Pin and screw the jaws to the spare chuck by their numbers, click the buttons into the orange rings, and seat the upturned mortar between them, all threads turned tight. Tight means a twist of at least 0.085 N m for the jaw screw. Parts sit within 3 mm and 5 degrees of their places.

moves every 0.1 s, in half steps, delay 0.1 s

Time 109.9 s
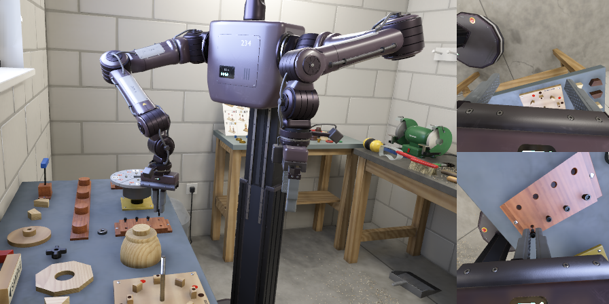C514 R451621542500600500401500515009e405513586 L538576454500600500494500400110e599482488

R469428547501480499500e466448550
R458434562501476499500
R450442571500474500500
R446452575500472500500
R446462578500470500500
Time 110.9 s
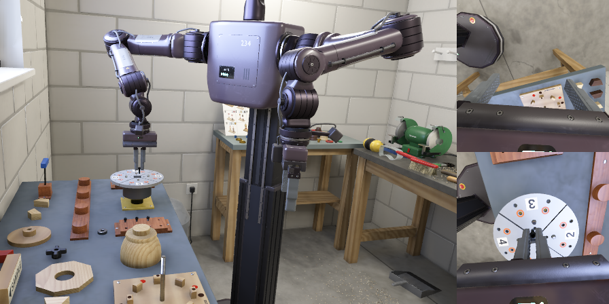C514 R428601573500600500404500472009e396497630 L538575454500600499494499400110e599482488

hold
hold
R501500501
hold
R501502501
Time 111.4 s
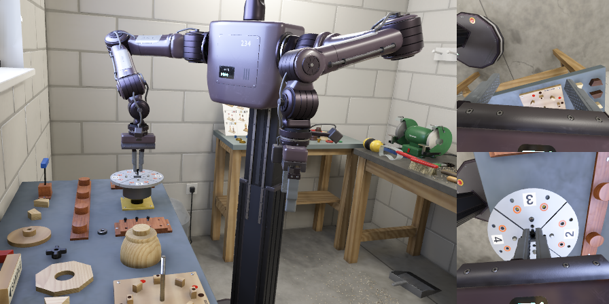C514 R427603575500600500405500469009e397498633 L538575454500600500494500400110e599482488

R501506501
R501510501
R501512501
R500510503
R500506503
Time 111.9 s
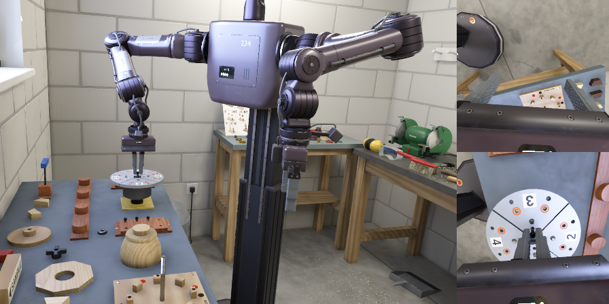C514 R427605574500600500405500469009e397498631 L537575454500600500494500400110e599482488

R500506503
R500506503
hold
R501500501
hold
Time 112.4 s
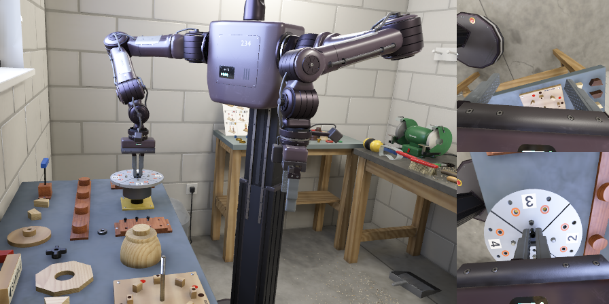C514 R427607575500600500405500469009e397499631 L538575454500600500494500400110e599482488

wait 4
R503500503
hold
hold
hold
R500506503
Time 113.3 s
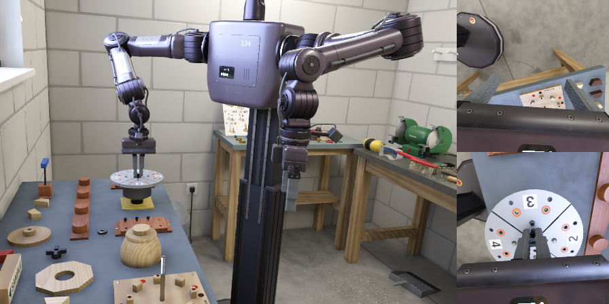C514 R428607574500600500405500469009e396499631 L538575454500600500494500400110e599482488

R500514503e499498483
R500512503e498498487
R500506500
hold
hold
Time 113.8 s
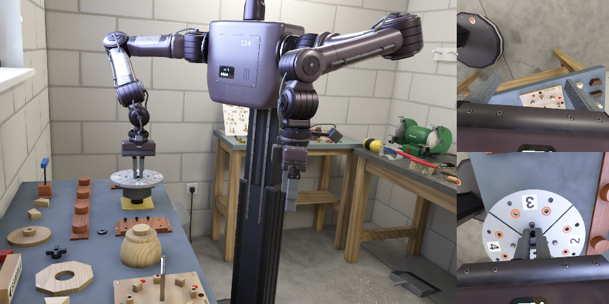C514 R427609575500600500405500469009e396499629 L538575454500600499494499400110e599482488

R501502501500500500514
hold
hold
hold
hold
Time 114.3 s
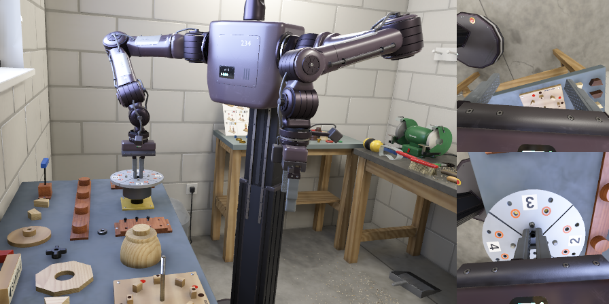C514 R427609575500600500405500469012e396499629 L537575454500600500494500400110e599482488

hold
R499490501
R500474503
R507468493500502500500
R513470477500506500500
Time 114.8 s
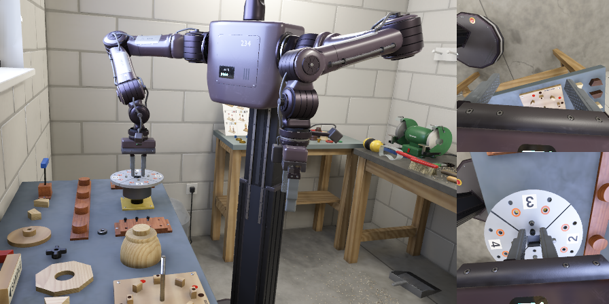C514 R428605574500600500405500470023e396498629 L538575454500600499494499400110e599482488

R521480452500508500500
R531496429500512500500
R539512417500516500500
R540524415500518500500
R539536420500518500500
